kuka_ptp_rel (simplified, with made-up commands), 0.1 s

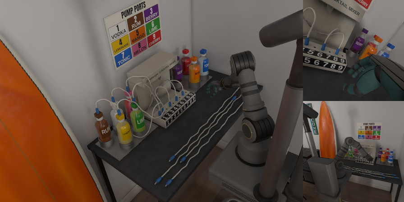R joints 30 31 -23 115 -76 -40 77, 444 -286 128, 30 20 -93, 86 -47 18, 24, tips 13 21 104, 20 57 106, 6 58 106. Torso joints 578. Base. Camera -172 796 1072, 56 -55 -62, -75 -65 -11

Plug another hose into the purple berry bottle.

PTP_REL {A1 0.35, A2 1.96, A3 -0.86, A4 -3.00, A5 -4.08, A6 -1.09, A7 -1.95}
GRIP(24.2)
